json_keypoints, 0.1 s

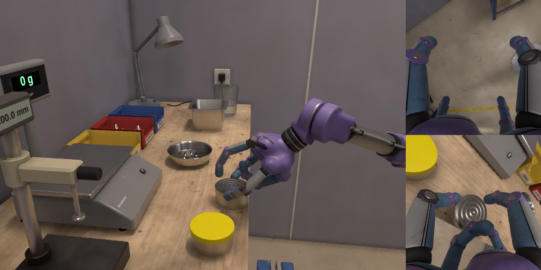R 680 -482 53, 68 -23 -70, -32 -95 0, 83, tips 0 -51 179, 45 0 179, -3 52 179, 26 0 113. L 461 412 299, 31 11 -94, 17 -98 -6, 195, tips 0 110 179, 110 0 179, 0 -110 179, -110 0 179. Camera 830 228 474, -9 -93 -37, -99 10 -1
{"right": {"points": [599.2, -454.9, 137.3, 697.0, -433.6, 53.3, 663.5, -531.4, 53.1], "thumb": [0.0, -50.8, 179.4], "index": [44.7, -0.1, 178.9], "middle": [-2.7, 52.2, 179.2], "ring": [25.6, 0.0, 113.3]}, "left": {"points": [423.9, 398.3, 412.1, 480.0, 306.1, 292.3, 442.8, 517.9, 305.5], "thumb": [0.0, 109.8, 178.8], "index": [109.9, 0.0, 178.8], "middle": [0.0, -109.9, 178.8], "ring": [-109.9, 0.0, 178.8]}}

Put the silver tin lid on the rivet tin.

{"right": {"points": [598.6, -454.6, 133.6, 694.6, -440.8, 50.3, 666.0, -524.3, 50.3], "thumb": [0.0, -45.2, 177.9], "index": [45.0, -0.1, 178.5], "middle": [-2.6, 42.8, 176.9], "ring": [25.5, 0.0, 113.3]}, "left": {"points": [423.7, 398.2, 412.1, 479.8, 306.0, 292.3, 442.6, 517.8, 305.6]}}
